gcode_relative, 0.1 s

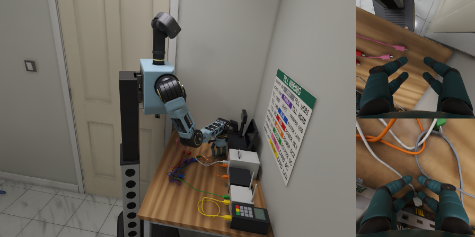R 439 -45 19, 0 0 -100, -12 99 0, 9, tips 19 -14 130, 19 11 129, -19 11 129, -19 -11 129. L 244 234 98, 0 0 -100, 0 100 0, 31, tips 18 23 131, 19 -24 131, -19 -23 131, -19 23 131. Base. Camera -114 -1136 798, 22 88 -41, 97 -22 6

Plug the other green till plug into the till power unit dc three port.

T1 G91 G1 X0.0 Y0.0 Z0.0 A0.0 B0.0 C0.0 S19.3
T1 M100 (middle) 0.0 1.6 0.5
T2 G91 G1 X0.0 Y0.0 Z0.0 A0.0 B0.0 C0.0 S30.4
